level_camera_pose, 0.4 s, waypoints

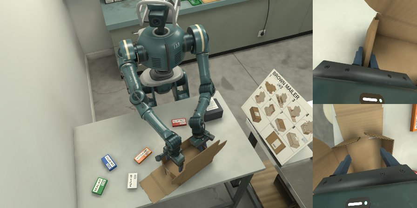R 3 1190 601, -1 100 -1, -65 1 76, 86. L 177 1257 701, 23 91 -33, -81 -1 -59, 15. Base. Camera 1284, -6 76 65, 100 8 0
R501798400499600499435501576086 L544814425523591467419499441015 B500500500

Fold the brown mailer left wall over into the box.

R501798400499600499435500576086 L544820426526590465419500441025
